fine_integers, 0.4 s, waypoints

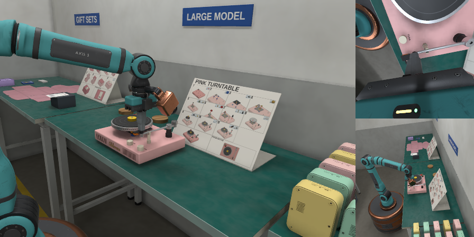R 468 174 127, 0 0 -100, 72 70 0, 0. Base. Camera 579 -756 460, 2 95 -30, 100 -1 3
46831,17384,12654,-12229,-28917,-66,0,0,0,0

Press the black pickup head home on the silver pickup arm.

46758,17377,10970,-12215,-28887,-23,28,18,7,0
